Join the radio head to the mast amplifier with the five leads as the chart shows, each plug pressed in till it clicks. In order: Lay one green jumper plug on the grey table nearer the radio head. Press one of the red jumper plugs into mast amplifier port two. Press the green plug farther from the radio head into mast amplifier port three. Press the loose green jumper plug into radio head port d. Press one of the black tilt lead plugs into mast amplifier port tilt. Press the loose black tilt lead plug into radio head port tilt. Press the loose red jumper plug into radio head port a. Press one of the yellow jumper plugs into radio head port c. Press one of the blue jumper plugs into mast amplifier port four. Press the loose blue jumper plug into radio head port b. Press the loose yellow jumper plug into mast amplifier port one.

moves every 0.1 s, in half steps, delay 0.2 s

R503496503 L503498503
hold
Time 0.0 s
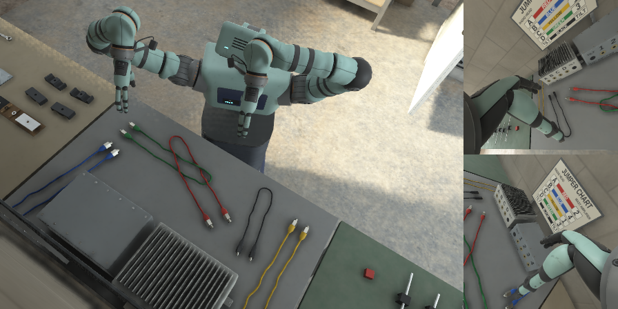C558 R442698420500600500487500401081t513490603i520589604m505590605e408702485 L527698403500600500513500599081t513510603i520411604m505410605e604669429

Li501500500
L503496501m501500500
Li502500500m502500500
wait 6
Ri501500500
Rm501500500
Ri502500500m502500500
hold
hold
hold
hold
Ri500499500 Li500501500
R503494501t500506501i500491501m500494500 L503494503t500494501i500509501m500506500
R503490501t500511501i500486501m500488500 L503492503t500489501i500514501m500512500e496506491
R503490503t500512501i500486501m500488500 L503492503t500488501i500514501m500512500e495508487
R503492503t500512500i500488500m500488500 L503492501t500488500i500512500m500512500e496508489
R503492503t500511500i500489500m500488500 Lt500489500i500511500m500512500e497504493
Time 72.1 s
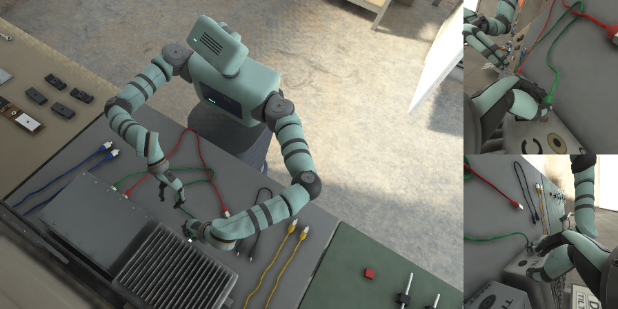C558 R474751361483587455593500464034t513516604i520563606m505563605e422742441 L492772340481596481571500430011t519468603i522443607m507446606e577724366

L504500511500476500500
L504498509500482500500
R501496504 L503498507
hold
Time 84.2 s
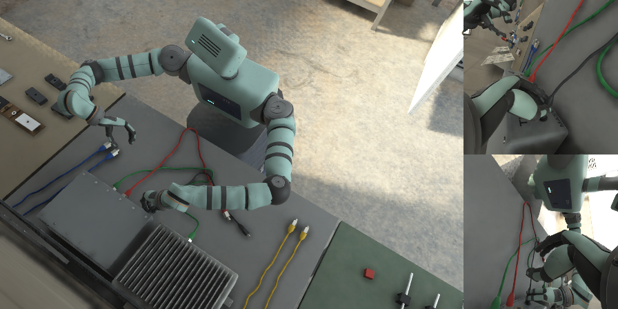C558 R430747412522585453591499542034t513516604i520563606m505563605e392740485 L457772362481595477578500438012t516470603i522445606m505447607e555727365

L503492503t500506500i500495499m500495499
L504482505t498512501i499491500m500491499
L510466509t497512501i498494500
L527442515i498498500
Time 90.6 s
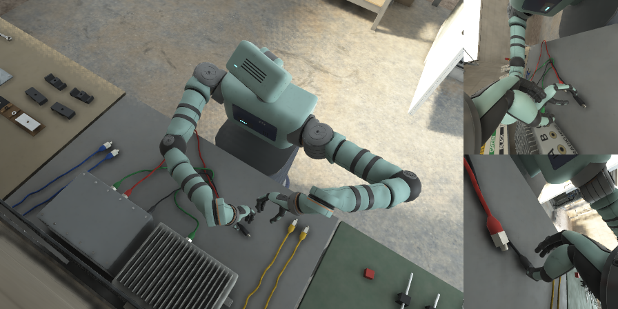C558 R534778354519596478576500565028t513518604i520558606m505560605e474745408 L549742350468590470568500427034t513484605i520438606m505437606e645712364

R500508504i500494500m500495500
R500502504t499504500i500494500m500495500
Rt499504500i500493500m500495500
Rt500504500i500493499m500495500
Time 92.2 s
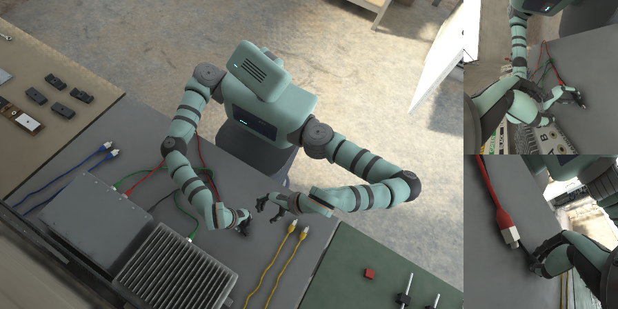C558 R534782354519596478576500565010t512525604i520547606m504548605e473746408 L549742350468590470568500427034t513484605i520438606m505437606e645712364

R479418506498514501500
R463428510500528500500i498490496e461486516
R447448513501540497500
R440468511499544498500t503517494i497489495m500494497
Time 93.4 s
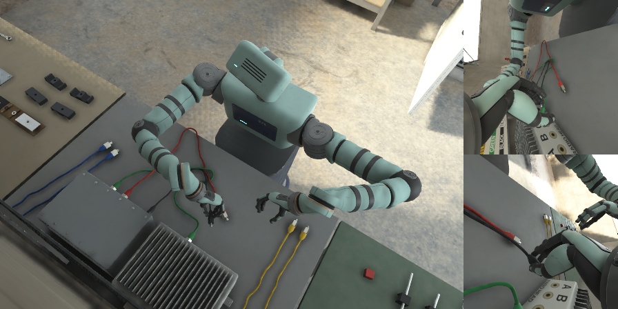C558 R504762357498596471600500493010t512525604i522547606m505548605e444747427 L549742350468590470568500427034t513484605i520438606m505437606e645712364

R441512509500544500500
R447526497500536500500
R456540487500524500500t504518494m499493497
R471536486500512500500t504514495i497490496m499495497
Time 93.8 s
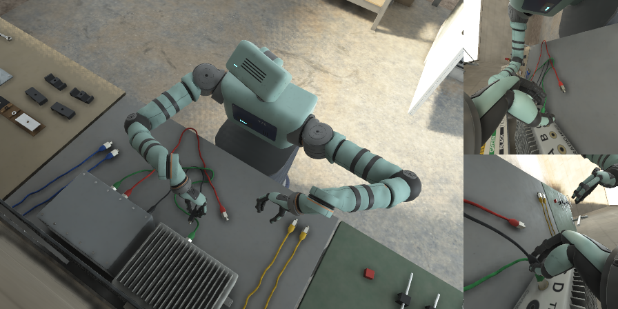C558 R492764358489596473593500464010t512525604i521547606m505548605e439749433 L549742350468590470568500427034t513484605i520438606m505437606e645712364

R487522490
R497508497499502503500
Rm500496498
hold
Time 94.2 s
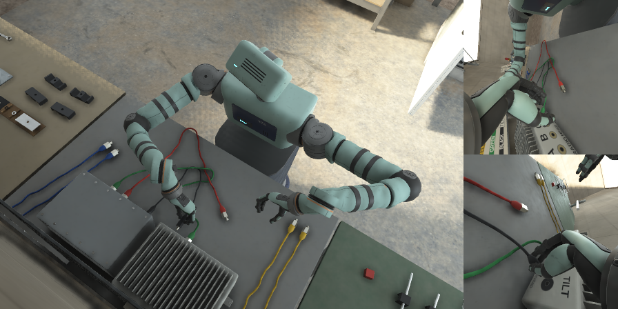C558 R485772355487596474588500453010t513525604i521547606m505548605e438754436 L549742350468590470568500427034t513484605i520438606m505437606e645712364

hold
hold
hold
hold
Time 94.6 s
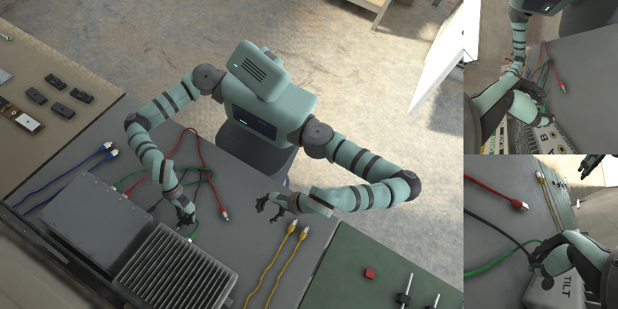C558 R485772355486595474588501453010t513525604i521547606m505548605e438753436 L549742350468590470568500427034t513484605i520438606m505437606e645712364

R503496501
hold
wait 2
R494496490505508496500
R489494478510516492500
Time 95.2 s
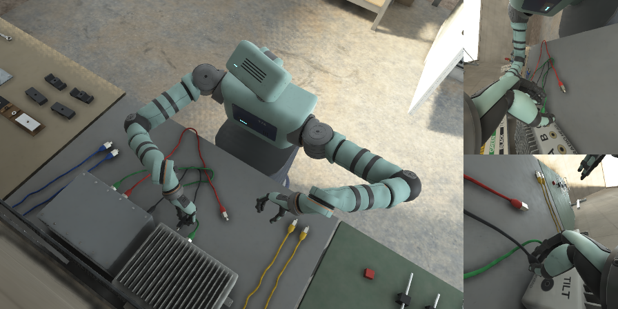C558 R485772355486595474588501453010t513525604i521547606m505548605e438753436 L549742350468590470568500427034t513484605i520438606m505437606e645712364

R490494480507512495500t503516496i496489496
R493496488502504499500t503518494i496488495m500495498
R493496494t503515496i497489496m500496499
R494496496
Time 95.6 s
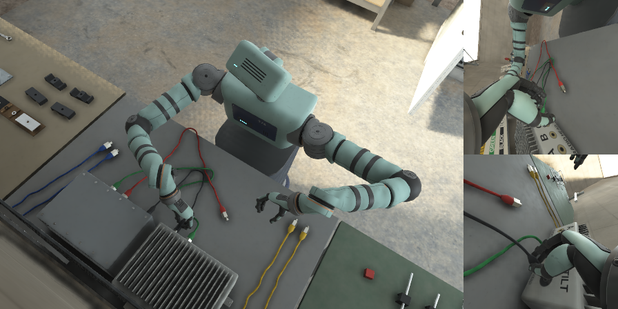C558 R483771351487597480584500446010t513525604i521548606m505548605e440752433 L549742350468590470568500427034t513484605i520438606m505437606e645712364

R493496494
R493498492
R493498494t502516495
Rt501518494i496487495m500495498
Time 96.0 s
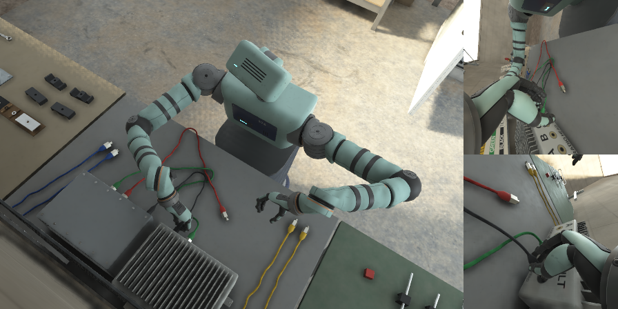C558 R482771349487597480584500446010t514525605i521548606m505548605e440751432 L549742350468590470568500427034t513484605i520438606m505437606e645712364

Rt501519493i496486494m500494497
Rt501520493i496485494
R497498499
hold
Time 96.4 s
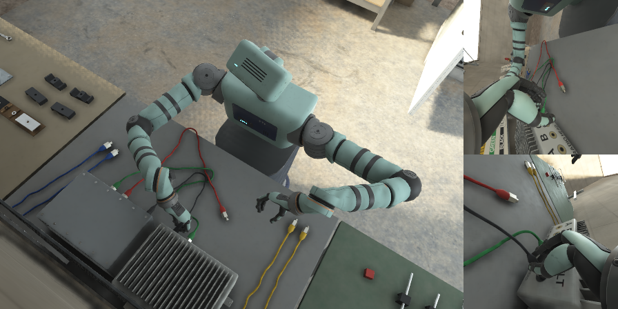C558 R482771349487597480584500446010t514526604i521548606m506548605e441751432 L549742350468590470568500427034t513484605i520438606m505437606e645712364

R496498500t501524490i496483493m499492496
R493498499500498500500t503536480i494477488m498485492
R490498497500494500500t505542474i492473485m497482489
R484498493498488501500t505542473i489472484m498480488
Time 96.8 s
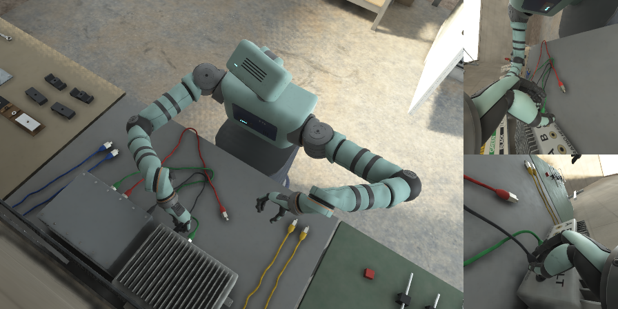C558 R482771349487597480584500446010t514526604i522548606m506548605e441751432 L549742350468590470568500427034t513484605i520438606m505437606e645712364

R478500487498480501500
R475500482498482501500i491470483
R478500483500488500500i491472485m498478486
R481502484
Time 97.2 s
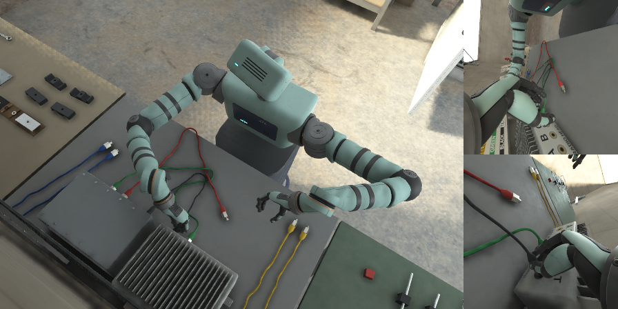C558 R480771348490597479590500457008t516529603i522549607m505548605e442750430 L549742350468590470568500427034t513484605i520438606m505437606e645712364

Rt502520487i492475488m499489494
R491508506499504503500t502509496i492479490m500500502
R493506509499506503500t501502501i493482492m500502504
R492508507t501499502i494484493m500504504
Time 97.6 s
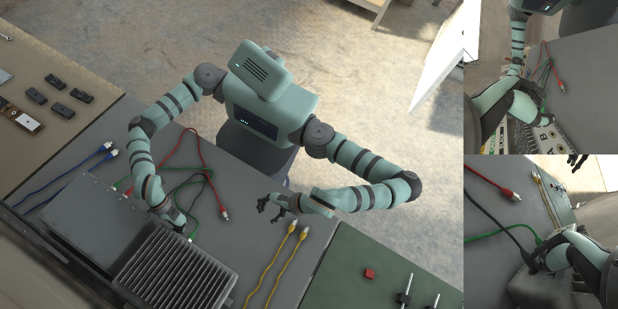C558 R479770345491597478591499460000t514553593i522544606m504530596e442748429 L549742350468590470568500427034t513484605i520438606m505437606e645712364

R492508507t500496503i495487495m501505504
Rt500492505i495489496m501507504
R499498503500500500500t500487506i496492497m501509505
Rt498482508i498495498m501511506
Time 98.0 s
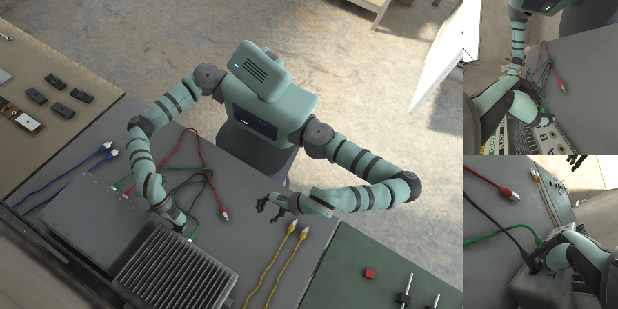C558 R479770345490597478590500457000t514551596i522544606m504531599e442749429 L549742350468590470568500427034t513484605i520438606m505437606e645712364

Ri499496497m501511505
Ri499496497m500511505
R498500505
Ri499496498
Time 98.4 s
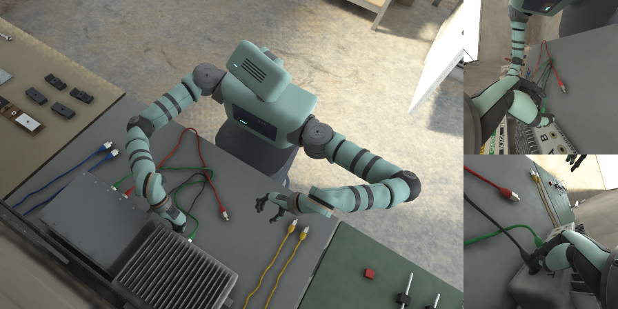C558 R479770345491597478590499457000t514544600i522544606m504535600e442748429 L549742350468590470568500427034t513484605i520438606m505437606e645712364

Rt497489504m500507503
Rt498492503i498495499m500504502
hold
Ri497494498m500502501 L499498503
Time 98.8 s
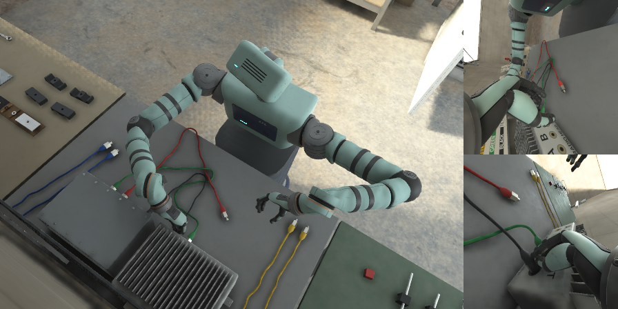C558 R480770345490597478590499457000t514542601i523544605m504540602e442748429 L549742350468590470568500427034t513484605i520438606m505437606e645712364

Rt499494502
L498498501500498500500
Rm501502502 L498496494500494500500
L495494483499484503500
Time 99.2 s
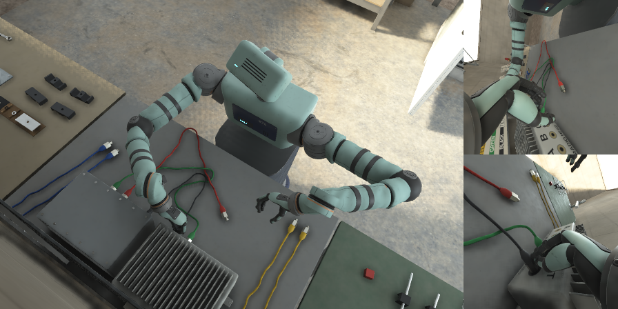C558 R480769345490597478590499457000t514542601i522543605m504539602e442748429 L549742350468590470569500427034t513484605i520438606m505437606e645712364

L494494470498474505500
Ri497494498 L495490455497464508500
L494484442496456512500
Rt499495501m500502501 L496478431496448517500
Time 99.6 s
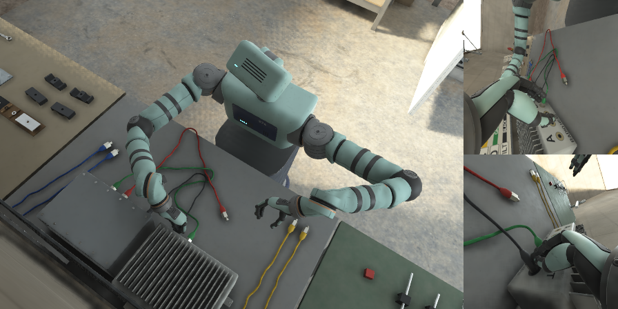C558 R480769345490597478590499457000t514541601i522543605m505539603e442748429 L548742344471589465579502438034t513484605i520438606m505437606e646712365

L498470421496444523500
L503460415494442533500
L508448413493444542500
L511434416491450549500
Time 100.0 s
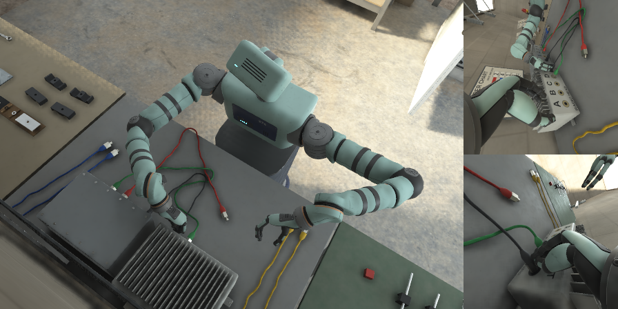C558 R480769345490597478590499457000t514540601i521543606m505539602e442748429 L548735324474583450596517478034t513484605i520438606m505437606e648712367

Ri498494498 L515424425489458554500
L519416439489470558500
L521414455487482559500
L523418476488498556500
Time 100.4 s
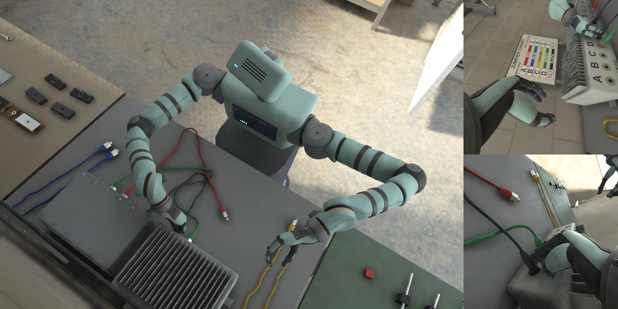C558 R480769345490597478590499457000t514540601i521543606m505538602e442748429 L552720306462567436584553506034t513484605i520438606m505437606e651711371

L523428499491512549500
L518442519491524536500e512502514
L504462533475536514500e505508502
L492490544460544490500
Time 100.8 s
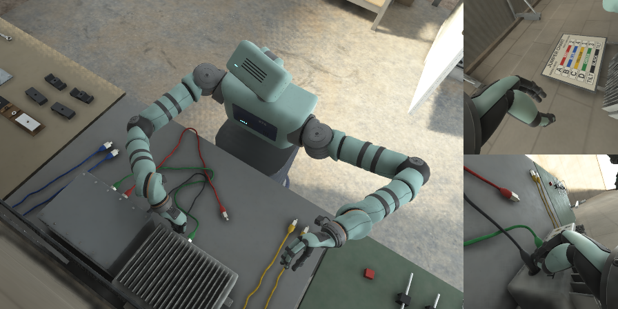C558 R480769345490597478590499457000t514540601i521543606m505538602e442748429 L556704305437544436560580496034t513484605i520438606m505437606e655710376

L491518547454546476500
L496540549456546466500
L507558545465544460500
L517572536473540455500
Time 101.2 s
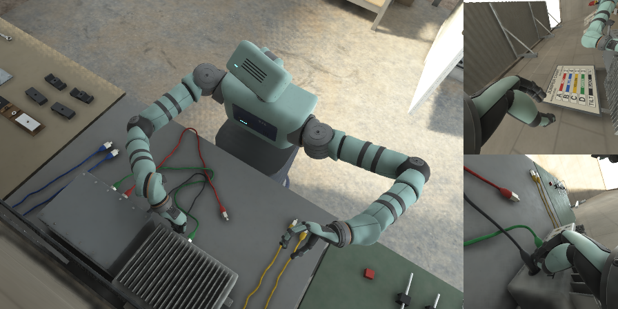C558 R480769345490597478590499457000t514540601i521543606m505538602e442748429 L554707315423537447562562453034t513484605i520438606m505437606e654711376

L528580527480534450500
L539580521485530448500
L545576514491524450500
L548568507495518450500
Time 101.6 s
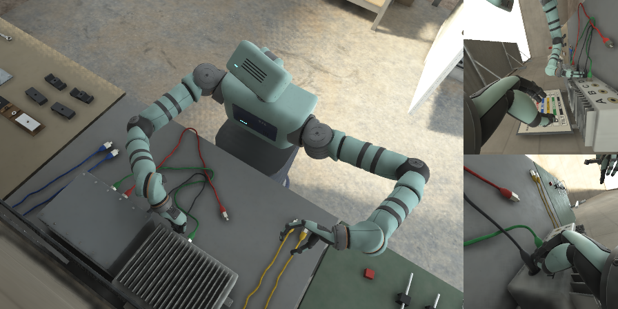C558 R480769345490597478590499457000t514540601i521543606m505538602e442748429 L559723321426554460563534430034t513484605i520438606m505437606e654711375

L549558504497514454500
L546548501500508461500
L541536501500506468500
L532526500500504474500
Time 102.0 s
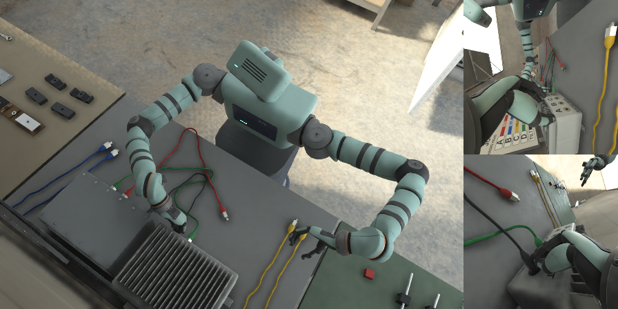C558 R480769345490597478590499457000t514540601i521543606m505538602e442748429 L571738322444576466561510422034t513484605i520438606m505437606e653711374

L522516500501502480500
L513508501501500487500
hold
hold
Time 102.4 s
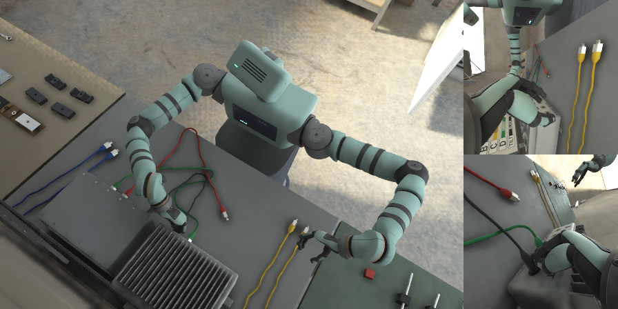C558 R480769345490597478590499457000t514540601i521543606m505538602e442748429 L579745322458585469561500421034t513484605i520438606m505437606e653711373

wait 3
L497494503
hold
L497496503
hold
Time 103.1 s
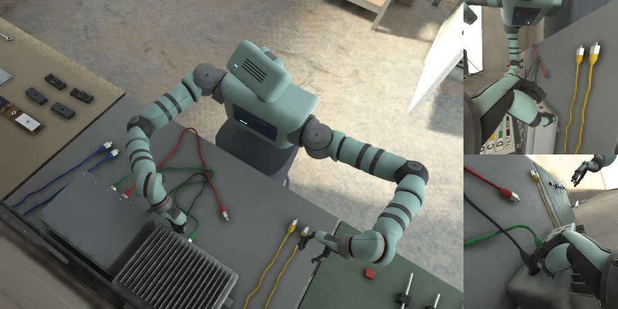C558 R480769345490597478590499457000t514540601i521543606m505538602e442748429 L579745322459585468561500421034t513484605i520438606m505437606e653711373

hold
R499484507
R503466512500498500500t499492503i499499500m501507503
R517446521498492501500t499484503i501510501m501516503 L500496504
R534440532498484501500t499478503i501517500m501523503
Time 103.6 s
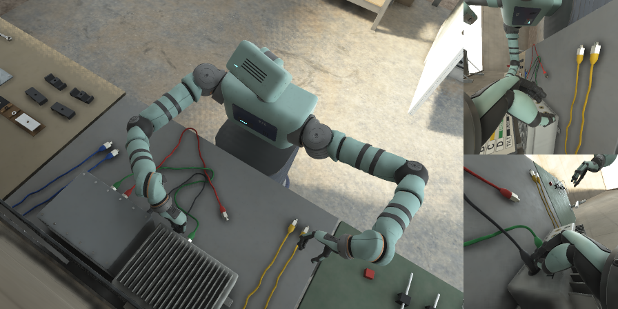C558 R479768346490597478590500457000t514540601i521542605m505538602e442748429 L578745322459585469561500421034t513484605i520438606m505437606e653711373

R552464537498472501500t499481502i500517500m500519501
R559494541498462501500i499514499
R562506542498456501500i499507498m500504500
R563506539497456499500i499503499
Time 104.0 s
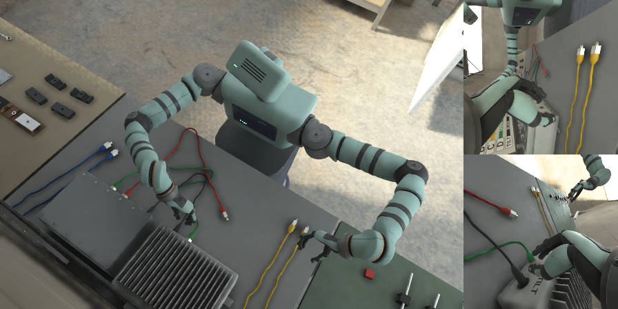C558 R486759351492597476595500469023t513521604i521555607m506558605e441743429 L578744322459585468561500421034t513484605i520438606m505437606e653711373

R563504539497458499500
R562506542498458501500
R564512541497456499500
R561520540497458499500
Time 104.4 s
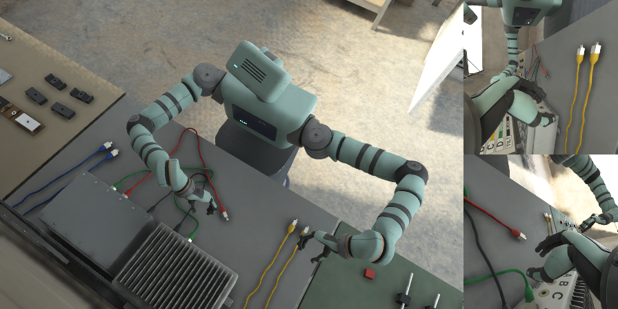C558 R502761361501596472600500506034t513516604i520562605m505562605e444745426 L578744322459585469561500421034t513484605i520438606m505437606e653711373

R553534535497464499500
R541544527499472498500
R522536517500484500500
R507522508500494500500
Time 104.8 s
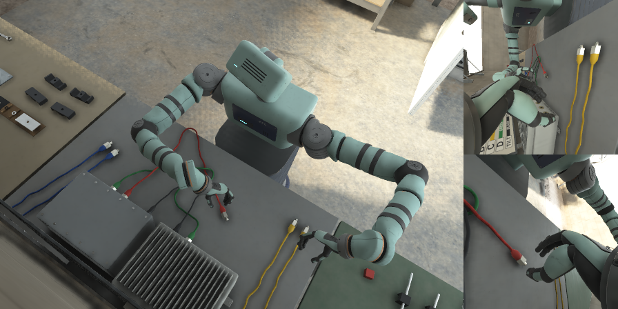C558 R514766368509596472595500532034t513516604i520563605m505562605e447747424 L578744322459585468561500421034t513484605i520438606m505437606e653711373

R501510504
hold
hold
hold
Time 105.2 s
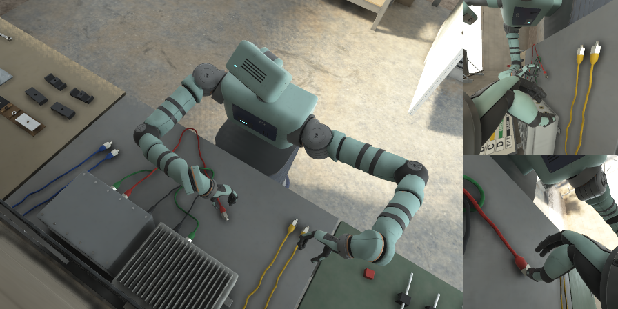C558 R517772370512596473592500539034t513516604i520563605m505562605e448751424 L578744322459585468561500421034t513484605i520438606m505437606e653711373

R498518501500502500500t500505500i500495500m500495500
R497540499500504500500
R497542499t500505500i500495500m500495500
R498532501t500504500i500495500m500495500
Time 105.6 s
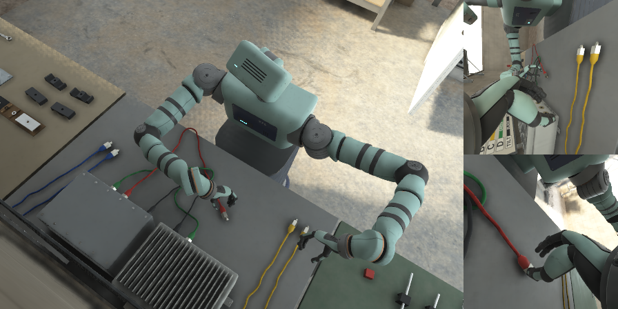C558 R517775370511596473592500538029t513518604i520560605m506560605e448752424 L578744322459585468561500421034t513484605i520438606m505437606e653711373

R499520503t500503500i500495500m500495500
R500510504t500503500i500495500m500495500
Rt500503500i500494500m500495500
Rt500499500i500494500m500501500e504508499
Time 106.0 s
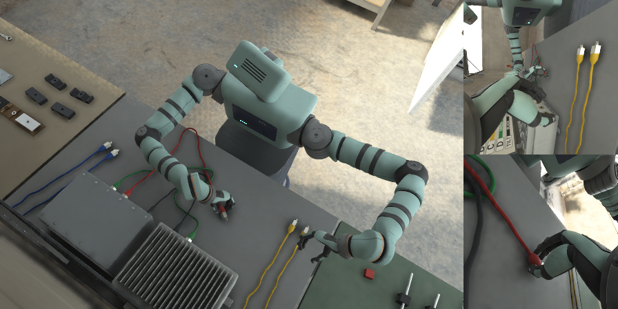C558 R517782369511596473593500537018t513523604i520553606m505553605e448757425 L578744322459585468561500421034t513484605i520438606m505437606e653711373

Rt500501500i500499500m500499500
Rt501509498i499497498m500496498
Rt502517495i499494497m499493497
Rt502520493i498491496m499491496
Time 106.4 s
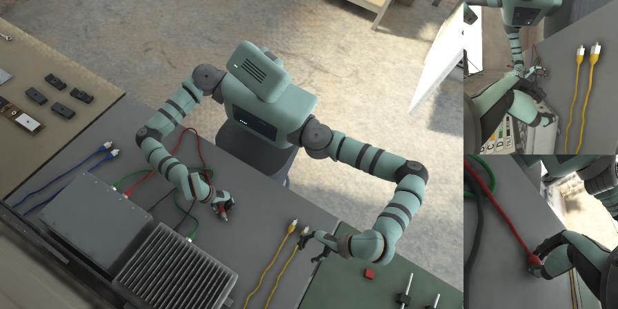C558 R517782369511596473593500537017t512522605i520551606m506552605e449757425 L578745322459585468561500421034t513484605i520438606m505437606e653711373

R499494503t502518494
R499480503i498490497
R500458500
R505432491500508500500
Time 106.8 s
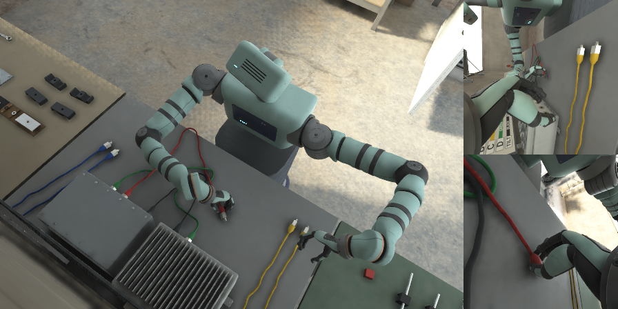C558 R517781369511596473593500537014t513525604i519551605m505551605e449757425 L578744322459585468561500421034t513484605i520438606m505437606e653711373

R511418478500516500500
R517432457498530501500
R523458439498542501500
R526478431499546498500
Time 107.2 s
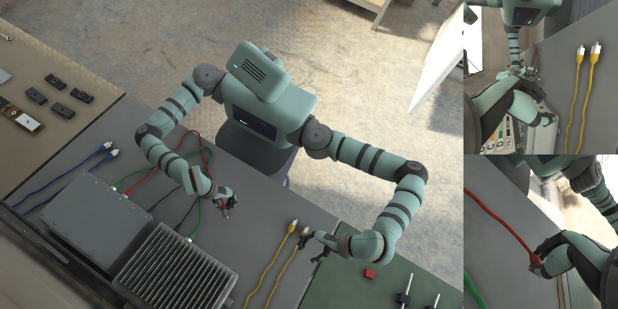C558 R519766363507596471597500525014t513525604i519551605m505551605e451748420 L578744322459585468561500421034t513484605i520438606m505437606e653711373

R528488431499548498500
R528494431498548501500
R528496431498548501500
R527500429497548499500
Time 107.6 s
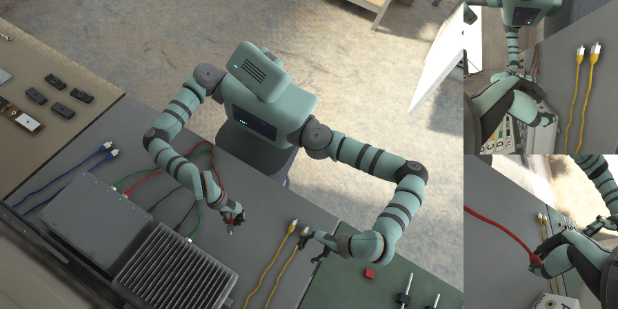C558 R525763347497596471599500490014t513525604i519551605m505551605e461745414 L578745322459585468561500421034t513484605i520438606m505437606e653711373

R524508430497548499500
R511526437498538501500
R501540448496524501500t501518494
R496536467498512501500
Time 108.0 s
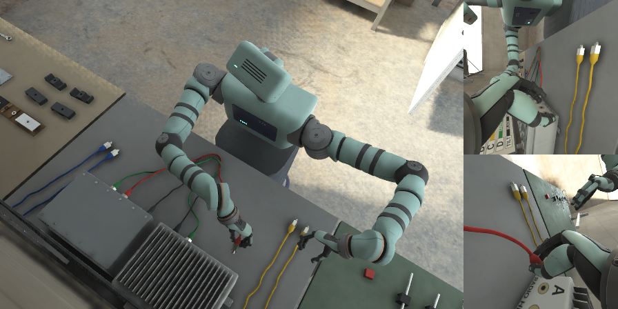C558 R530765334489596474592500460014t513525604i519551605m505551605e470743409 L578744322459585468561500421034t513484605i520438606m505437606e653711373

R494524485
R495510498
hold
hold
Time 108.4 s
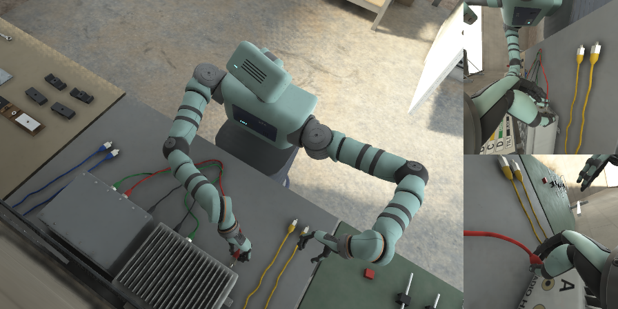C558 R529772327486596475588500453014t512525604i519551605m505551605e475745408 L578744322459585468561500421034t513484605i520438606m505437606e653711373

hold
R499496492498512501500
R495494483499522498500
R494494485499516498500
R494496491
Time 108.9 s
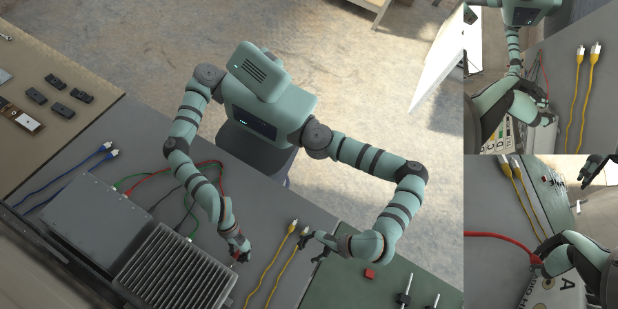C558 R528772326485596475587500450014t512525604i519550605m505551605e476745407 L578744322459585468561500421034t513484605i520438606m505437606e653711373

R493496494
R493496494
R493496494
R491496493
